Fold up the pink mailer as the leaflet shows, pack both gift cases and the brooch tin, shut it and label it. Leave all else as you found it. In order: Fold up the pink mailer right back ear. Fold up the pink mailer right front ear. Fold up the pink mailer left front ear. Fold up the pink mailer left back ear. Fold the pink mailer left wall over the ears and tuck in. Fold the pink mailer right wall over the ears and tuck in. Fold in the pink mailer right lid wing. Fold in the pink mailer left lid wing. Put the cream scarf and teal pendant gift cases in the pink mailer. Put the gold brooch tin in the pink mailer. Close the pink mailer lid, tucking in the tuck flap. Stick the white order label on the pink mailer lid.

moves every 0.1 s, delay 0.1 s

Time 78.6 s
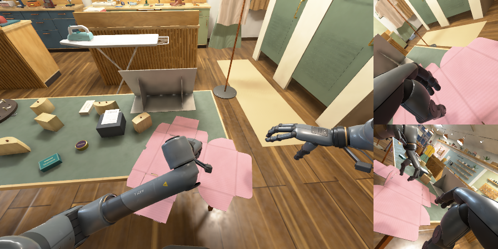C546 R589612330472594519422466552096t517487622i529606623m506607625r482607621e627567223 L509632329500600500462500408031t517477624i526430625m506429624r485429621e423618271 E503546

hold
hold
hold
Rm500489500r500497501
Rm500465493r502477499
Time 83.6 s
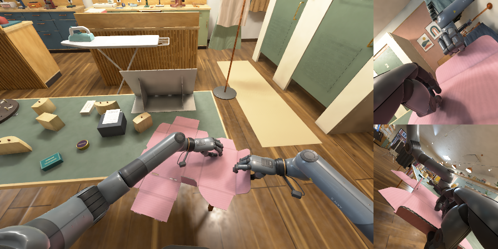C546 R555645325450585516419447525028t518515609i527575609m506544575r487540567e616597232 L539654350559581506420559493005t518458620i525437625m506437624r486437621e433614284 E503546

R468497514498500495500 Lt497544504
R468509513498500492500t499504497 Lt497545503
R472521511497500490500e498500523 Lt497545503
R477529509497500491500t499503499e496503522 L499520499t498545502
R486524507498500494500
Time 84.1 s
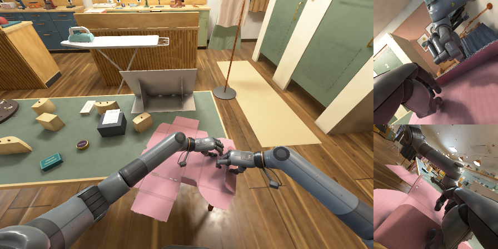C546 R539651330462592512412460527024t517519606i527575609m506544575r487540567e615597243 L539654350559580506420559493008t518461621i525437625m506437624r486437621e433614284 E503546

Rt499501500 Lt498545503
R503494501t500500501
R507477500t500499501 L499520498
R515471498499500499500
R523473496499500497500t500499501
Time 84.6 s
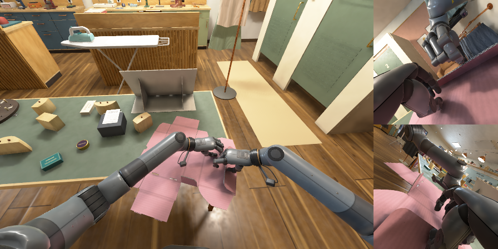C546 R541644329465593511411463527024t517519607i527575609m506544575r487540567e618593243 L540653350559580506420560493008t518461621i525437625m506437624r486437621e433614284 E503546

R529477495498500496500t500499501 Lt498544502
R532480494498500496500 Lt499548501i500496500m500496500r500496500
R528473497499501497500 L499506499t499553499i501490500m500491500r499491500
R521463502499501499500 L499486499499501503500t500555499i501489500m500489500r499491500
R527465505499504500500 L500474499499502504500r499492500e488489510
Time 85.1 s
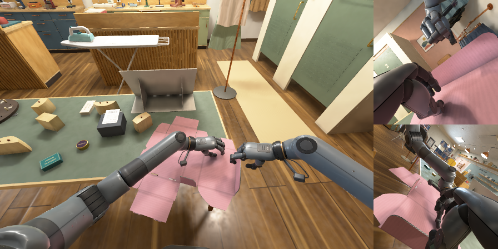C546 R555628326470595510410469529025t517518608i527575609m506544575r487540567e624579235 L539649349558581505419558493038t518483625i526429625m506429624r485429621e430613284 E503546

R539475506499507501500 L504470498500504506500t500533495
R548483506500509501500 L510471498500508508500t499506498
R552486506501509501500e502490485 L514477497499511510500t499476503
R553487506500508501500e501493489 L517482497499511511500t499470503
R551488507500508501500e500496491 L517484497499512512500t499476501
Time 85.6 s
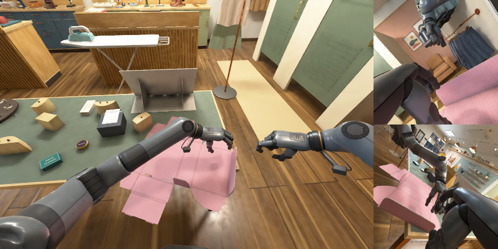C546 R581617328471594515415467542025t517518608i527575609m506544575r487540567e626573227 L544636347545589496411545505052t517493624i526426625m506425624r485425621e433603296 E503546

R550488506500509501500e500497493 L516484498499512512500
R549487506500509501500e500498494 L517484497499512512500
R535490504500506500500e500499498 L518484496499512512500
R515497501e500499499 L518485496499512512500
Re500500499 L512489498500508508500
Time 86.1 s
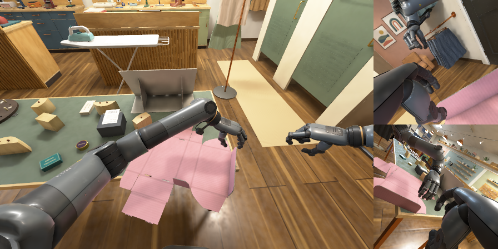C546 R602612330471594519422466552025t517518608i527575609m506544575r487540567e626572224 L553629345521597487406523526040t517482624i526426625m506425624r485425621e449589308 E503546

L504496499500503503500
R498500500500500500500 L499499500
R498499500
R499500500
hold
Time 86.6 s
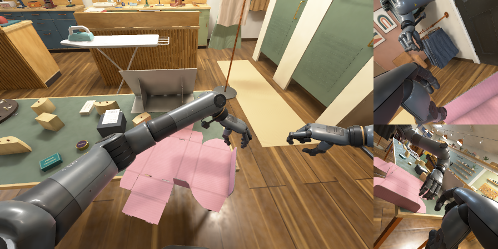C546 R601612330471594519422466552025t517518608i527575609m506544575r487540567e626572224 L554627345518598487407521529040t517482624i526426625m506425624r485425621e452587309 E503546

L500501500
R500501500 L500501500
hold
hold
L500513494502500506500
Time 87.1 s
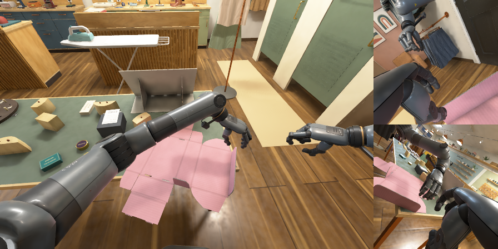C546 R602612330471594519422466552025t517518608i527575609m506544575r487540567e626572224 L554627345518598487407521529040t517482624i526426625m506425624r485425621e452587309 E503546

L500526489503500510500
L500529491502500507500
L500526496
L500524499
L499522499
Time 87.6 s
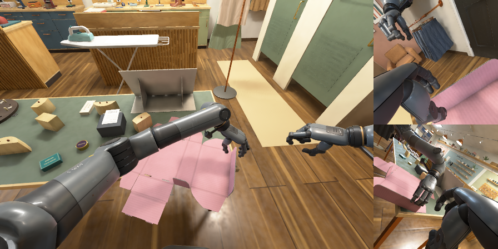C546 R601612331471594519422466552025t517518608i527575609m506544575r487540567e626572224 L554641341508599490405511529040t517482624i526426625m506425624r485425621e454590307 E503546

L499514500
hold
hold
Lt500499500i500502500m500503500r500504500
Lt500497500i500505500m500505500r501506500
Lt500496500m500505500
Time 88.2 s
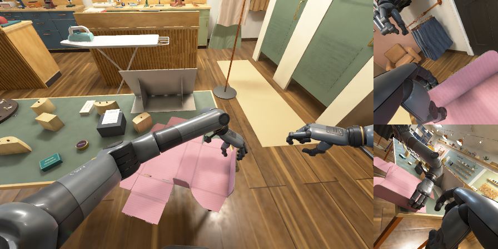C546 R601612330471594519422466552025t517518608i527575609m506544575r487540567e626573224 L553645341508599490405511529038t517481624i526427625m506426624r485427621e455591306 E503546

Lt500496500i500505500m500505500r501506500
Lt500496500i500505500m500505500r501506500
Lt500496500i500505500m500505500r501506500
Lt500495500i500505500m500505500r500501499
Lt500495500i500505500m500505500
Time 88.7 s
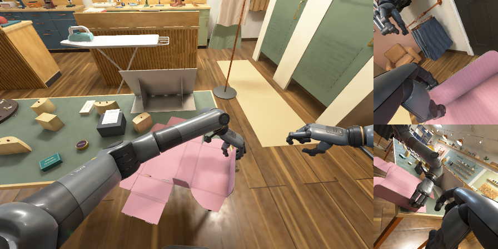C546 R601612331471594519422466552025t517518608i527575609m506544575r487540567e626573224 L553645341508599490405511529024t517475624i525435625m506435625r486436622e455591306 E503546

Lt500495500i500505500m500505500
Lt500495500i500505500m500505500
Lt500495500i500505500m500505500
Lt500495500i499505500m500505500
Lt500495500i499506500m500505500
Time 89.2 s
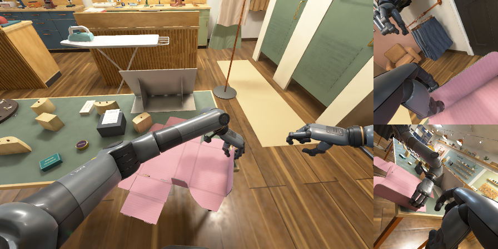C546 R601612331471594519422466552025t517518608i527575609m506544575r487540567e626573224 L553645341508599490405511529009t517468624i524442625m506442625r486434621e455591306 E503546

Lt500495500i499506500m500506500r500499500
Lt500495500
Lt500498499m500501499
Lt501489496i499507497m500503498
Lt503479491i499513494m500506496r500502500
Lt504472488i499517492m500508496r500503499
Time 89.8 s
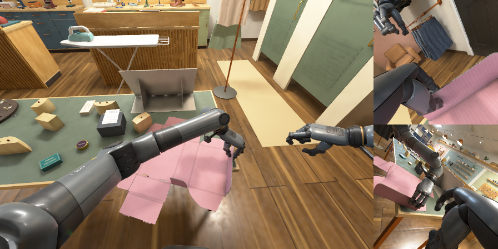C546 R601612330471594519422466552025t517518608i527575609m506544575r487540567e626573224 L553645341508599490405511529000t517463623i524447625m506447625r486433621e455591306 E503546

Lt504474488m500508496
Lr500502500
Lm500509496
Lr500501500
Lr500502500
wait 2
L500499499m500509495r500502500
hold
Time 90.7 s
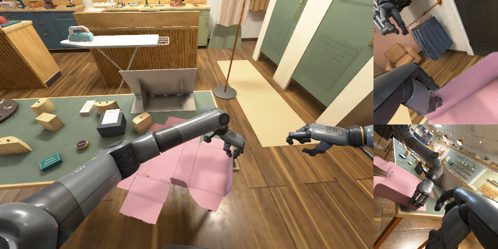C546 R601612330471594519422466552025t517518608i527575609m506544575r487540567e626573224 L553645341508599490405511529000t517461623i524447625m506447625r486439620e455591306 E503546

hold
Lr500502500
hold
L502500508500496499500
L506500522499489495500i499518492r500502499
L509500531499485492500
L508501532499484491500
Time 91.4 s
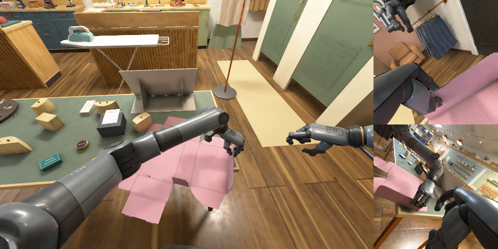C546 R601612331471594519422466552025t517518608i527575609m506544575r487540567e626573225 L556645347514599490403516519000t517461623i524447625m506447625r486442620e457591306 E503546

L507501531500484491500
L504502531500483492500
L503502530501483492500
L501502529501483491500
L497503528502483491500e496506498
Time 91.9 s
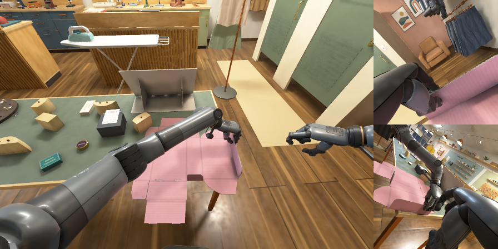C546 R602612331471594519422466552025t517518608i527575609m506544575r487540567e626573225 L560645365532595497406531489000t516461623i524448625m506446625r486442620e460593304 E503546

L494503527503484492500
L490504528503483493500
L486504530502482495500
L481503531501482497500
L476503532501481499500
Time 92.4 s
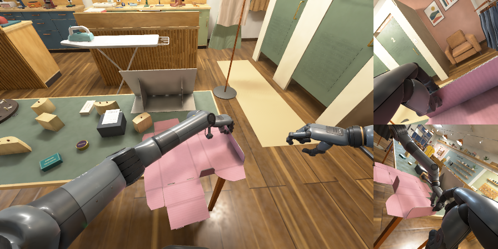C546 R602612331471594519422466552025t517518608i527575609m506544575r487540567e626573225 L556645381542590512418543462000t516461623i524448625m506446625r486441620e457596303 E503546

L471503532500481500500
L467503531500481501500t505476489i499515492m500511494r500503499
L464503531500481501500
L463503529500481500500
L462502526500480501500t506474489i499512495
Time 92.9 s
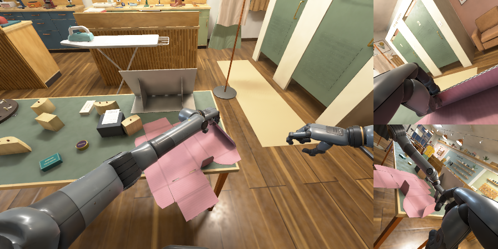C546 R601612331471594519422466552025t517518608i527575609m506544575r487540567e626573224 L540646399536590525436544437000t515463623i524451623m506445625r486439621e455599300 E503546

L462501524501480501500t508473488i499509496r500506498
L457503523500480501500t508473489m500515493
R498499500 L451505522499479502500t508474489i499512494m500517491
R495498501 L449506520498478502500
R495498502 L452505518498478502500e506503496
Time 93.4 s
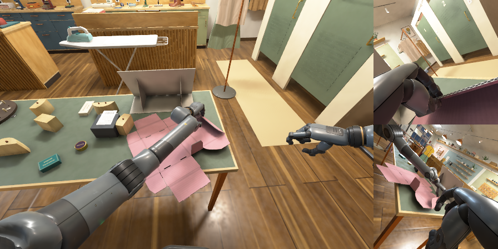C546 R601613331471594519422465552025t517518608i527575609m506544575r487540567e625573225 L521645412527589537461545420000t514463623i524451623m506442627r486437621e459603296 E503546

L455504515499478502500t510474489i499510496m500517491r501509496e500501499
R500500500 L456502513499478502500e499500500
R500500499 L460502510499478501500e498499501
R500500498 L465502509499479500500t509473488i499509496m500514493r500505498e499498503
R502500498 L475501507499484500500
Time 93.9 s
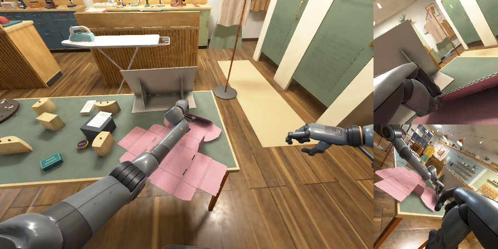C546 R601612331471594519422466552025t517518608i527575609m506544575r487540567e626573225 L501646420513589543488544411000t516463623i524451624m506446625r486442619e459603296 E503546

Li499512494m500511494r500500501
L498500501t504486495i499506497m500506497
R500500500 Lt500501500i500501500m500501500r500501500
L499500500499499499500i500499500m500499500r500500499
L499500500498499499500t500502500i500499500m500499500r500499499
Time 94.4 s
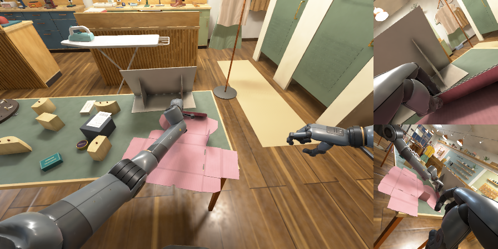C546 R602612330471594519422466552025t517518608i527575609m506544575r487540567e626573224 L495645422506590544501544410001t516464623i524449625m506446625r486442619e459602297 E503546

R499500501 L499500500t500501500i500498500m500498500r500498500
L498499501499500500500t500502500i500497500m500498500r500497500
L498499501499500500500t501508500i501486501m500492500r499493501
L499499501499500500500t501513500i502483500m500484500r499485502
L497489496499501500500i501485500m500484499r499485502
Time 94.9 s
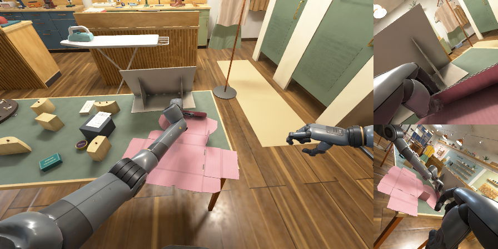C546 R602612330471594519422466552025t517518608i527575609m506544575r487540567e626573224 L494645422507591541501541409015t517470623i525439625m506439625r486436619e459601298 E503546

L492471488499503500500t500506500m500492499r499488501e477516489
L489463480499506501500i500497500m500499500r499492500e459518488
L489469471498511502500r500498500e451513488
R499499500 L489477465497515503500r500502500e451510486
L490483463496517504500r500504500
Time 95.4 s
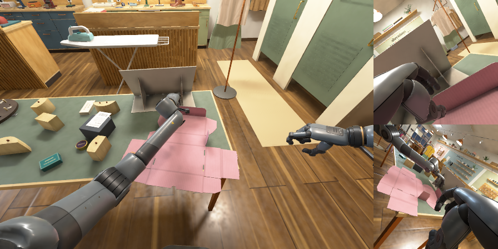C546 R602612331471594519422466552025t517518608i527575609m506544575r487540567e626573225 L490632412510592538489539409034t517478623i526428625m506428625r484420621e439609291 E503546

L490485461495517504500r500504500
L491485460495517504500r500504500
L492488468496514503500r500504500
L495494484r500503500
L498499496499502501500
